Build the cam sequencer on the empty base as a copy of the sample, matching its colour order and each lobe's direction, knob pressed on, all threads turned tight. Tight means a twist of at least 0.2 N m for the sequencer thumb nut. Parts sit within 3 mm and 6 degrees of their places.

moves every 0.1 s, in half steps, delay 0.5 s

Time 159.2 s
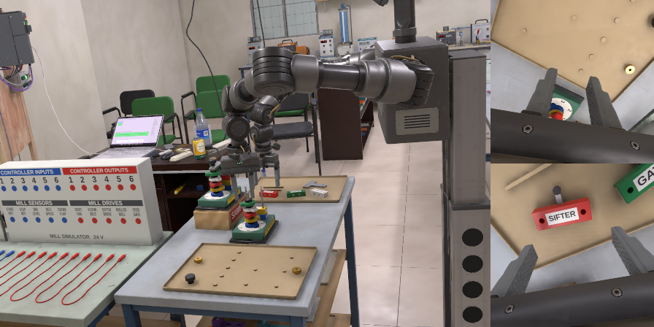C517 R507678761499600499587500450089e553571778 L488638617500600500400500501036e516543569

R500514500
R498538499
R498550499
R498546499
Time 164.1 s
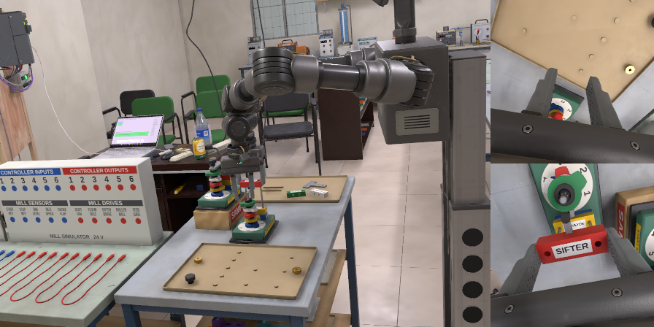C517 R493649681500600500405500530075e534560721 L488639617500600500400500501036e516543569

R504502515
R503500508
R503500503
R501504503
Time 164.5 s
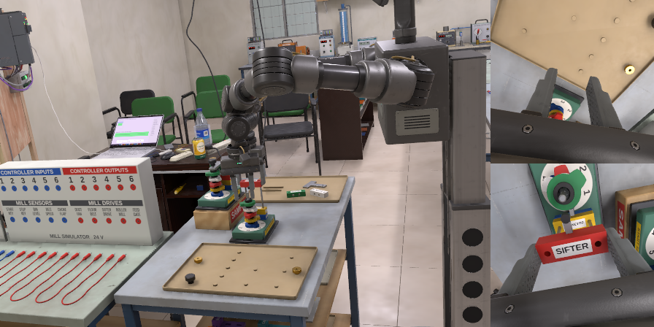C517 R493649683500600500405500531075e534560723 L488639616500600500400500501036e516543569

R501510503
R500514500
R500518500
R500530500
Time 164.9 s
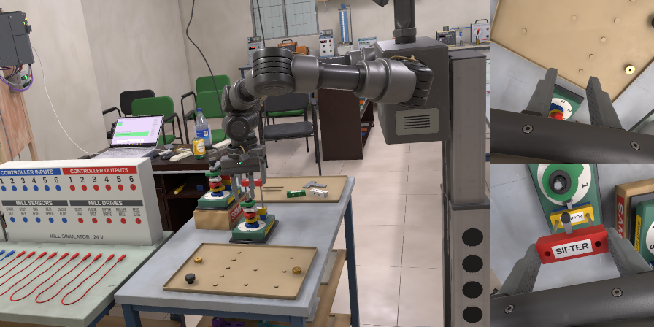C517 R494650685500600500405500531075e534560726 L488639617500600500400500501036e516543569

R500544500
R502552501
R500554500
R500550500
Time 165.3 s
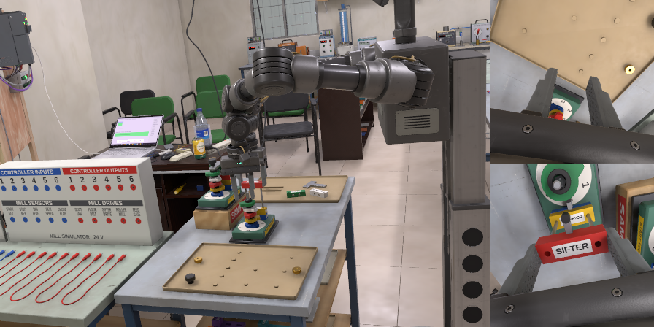C517 R494653685500600500405500531075e534562726 L488639617500600500400500501036e516543569

R501546498
R500532500
R502518501
hold
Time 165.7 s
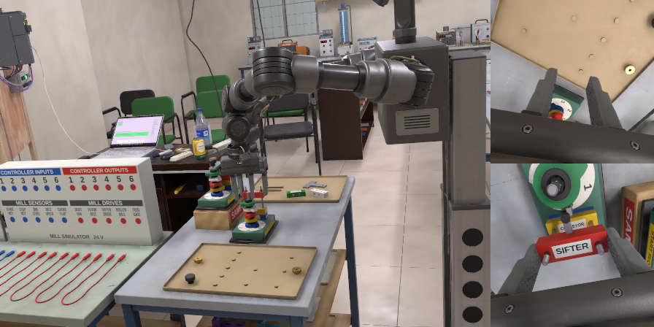C517 R494662685500600500405500531075e534568724 L488639616500600500400500501036e516543569

R500502500
hold
hold
R500500500500500500511
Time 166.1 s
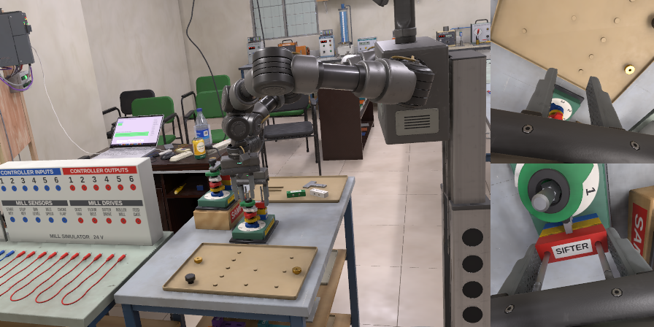C517 R494670685500600500405500531075e534574722 L488639616500600500400500501036e516543569

hold
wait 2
R500494500
R500468500
R503438503500498500500e494450515
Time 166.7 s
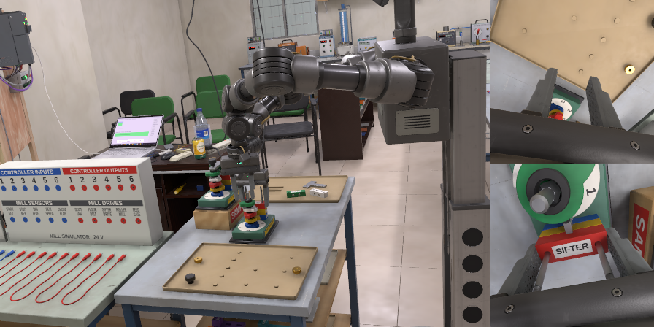C517 R494671685500600500405500531075e534575722 L488639617500600500400500501036e516543569

R513418515500486500500
R527420527500470500500
R541446542500454500500
R549480552501442498500
